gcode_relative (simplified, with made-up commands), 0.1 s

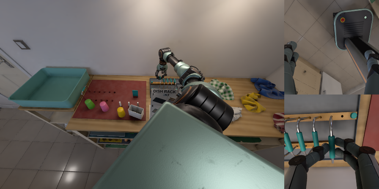R 407 -696 1003, -1 0 -100, 78 62 -1, 7, tips 0 -12 146, 12 12 146, -12 12 147. L 145 258 868, -5 -4 -100, -16 -99 4, 126, tips 0 75 145, 12 -74 147, -12 -74 147. Base. Head -50 51. Camera 100 -61 1602, 40 -48 -78, -77 -64 0

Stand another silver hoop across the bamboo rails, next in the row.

T1 G91 G1 X-0.1 Y-0.1 Z-3.1 A0.0 B0.0 C0.0 S0.0
